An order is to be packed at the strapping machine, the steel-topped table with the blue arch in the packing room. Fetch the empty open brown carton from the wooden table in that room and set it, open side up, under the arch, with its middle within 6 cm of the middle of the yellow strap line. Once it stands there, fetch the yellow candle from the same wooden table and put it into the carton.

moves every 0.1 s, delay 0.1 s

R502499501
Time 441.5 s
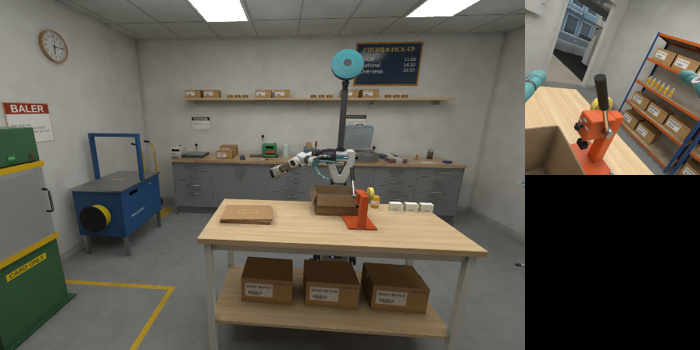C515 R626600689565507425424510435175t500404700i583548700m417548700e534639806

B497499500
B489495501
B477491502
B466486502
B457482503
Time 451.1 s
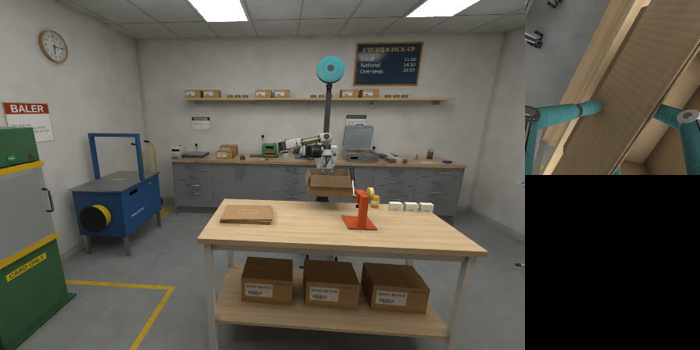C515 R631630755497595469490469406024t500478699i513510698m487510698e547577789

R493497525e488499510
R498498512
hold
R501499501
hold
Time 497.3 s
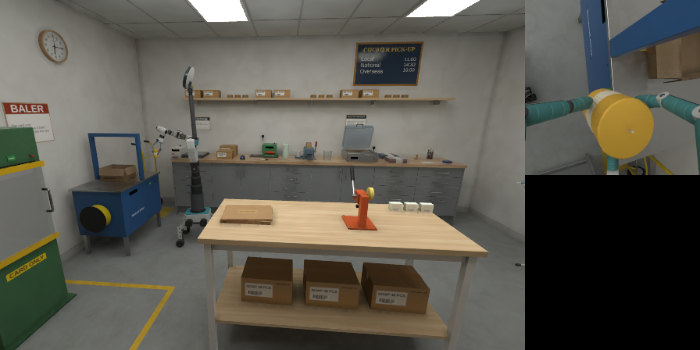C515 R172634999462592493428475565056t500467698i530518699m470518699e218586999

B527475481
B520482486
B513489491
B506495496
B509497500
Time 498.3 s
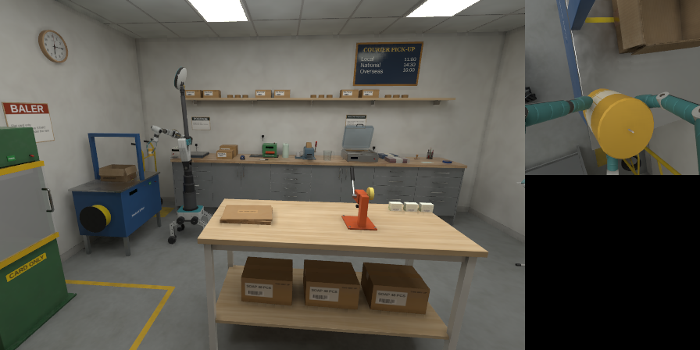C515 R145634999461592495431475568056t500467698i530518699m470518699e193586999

B545489503
B534493503
B520496502
hold
hold
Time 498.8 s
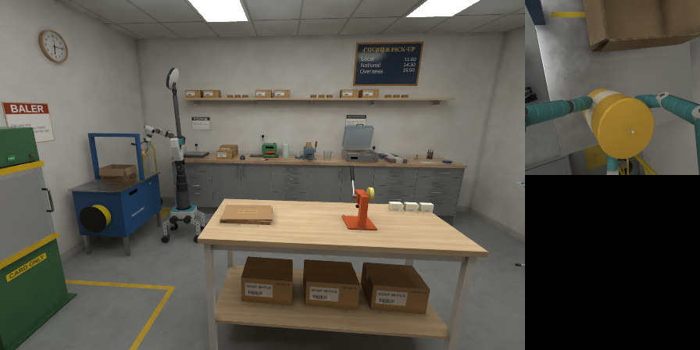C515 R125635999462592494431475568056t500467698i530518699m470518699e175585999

hold
hold
hold
hold
hold
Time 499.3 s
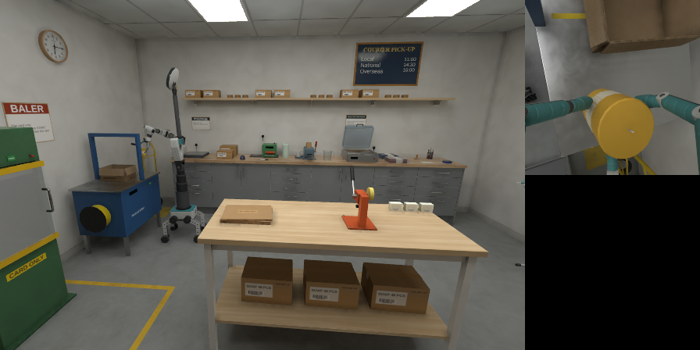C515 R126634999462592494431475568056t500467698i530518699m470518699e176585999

hold
hold
R492501496500497501500
R482504493500493501500
R468510488499487502500
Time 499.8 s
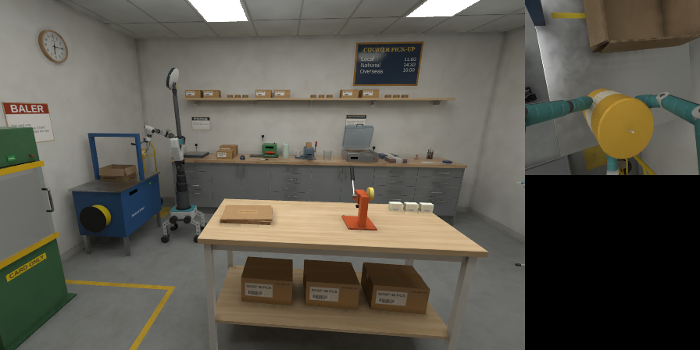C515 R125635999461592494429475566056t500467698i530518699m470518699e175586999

R456513484499483503500
R449516482498480504500
R445516481498479505500
R444517480498479505500
R445516477499480505500t499512498i477490494m525489493
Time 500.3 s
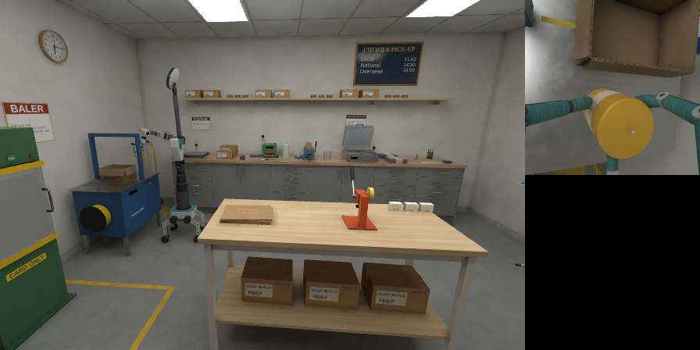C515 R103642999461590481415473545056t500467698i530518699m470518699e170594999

R448515473499482504500e479514475
R452513468499485504500e477511470
R459510462499489503500e476509466
R465508458499493503500e475507461
R471507454e477505460
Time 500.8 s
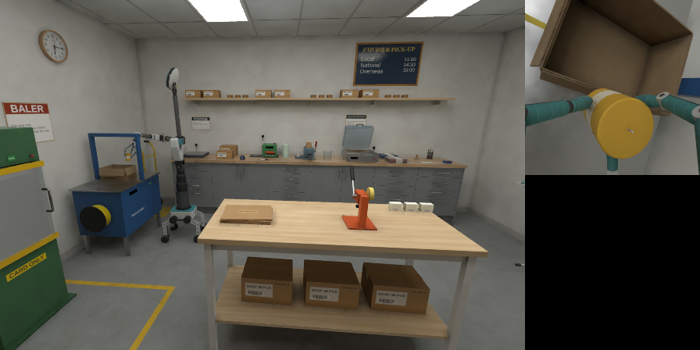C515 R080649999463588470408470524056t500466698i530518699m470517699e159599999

R475506453500498501500
R480511454
R483517456501500499500
R488529463502501498500
R492538470503501497500
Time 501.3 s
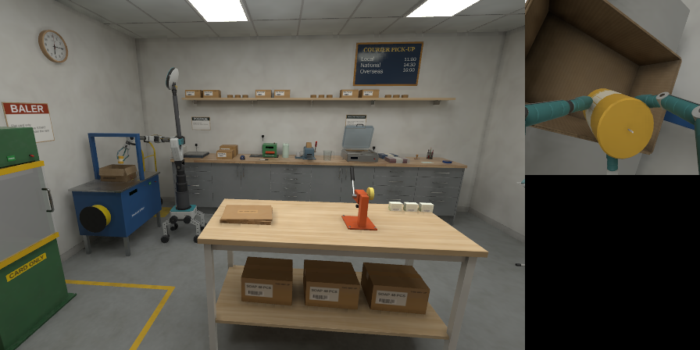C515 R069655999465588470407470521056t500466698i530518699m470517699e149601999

R496545476504500497500
R497546479503500497500
R498545481503500498500
R499546485502500498500
R500545489
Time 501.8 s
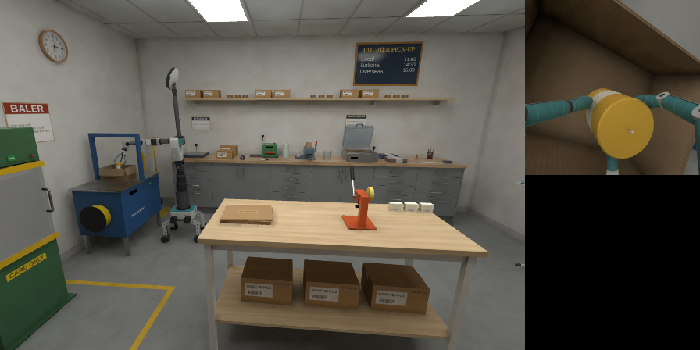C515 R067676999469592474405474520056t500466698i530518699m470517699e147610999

R501543494
R501536496
R501528498
R501521498
R501516499
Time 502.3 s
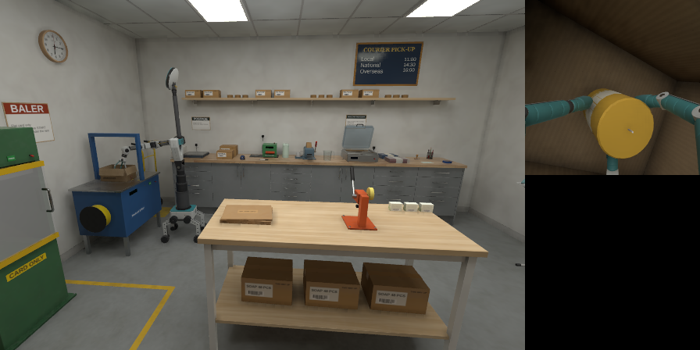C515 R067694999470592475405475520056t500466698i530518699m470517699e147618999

R502510499
hold
hold
hold
hold
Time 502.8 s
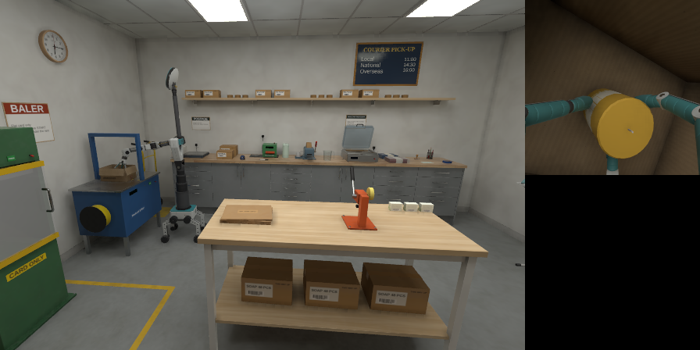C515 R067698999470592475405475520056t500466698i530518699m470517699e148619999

hold
R501497500
hold
R502497500
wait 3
R501499499
R501500499
R501501499
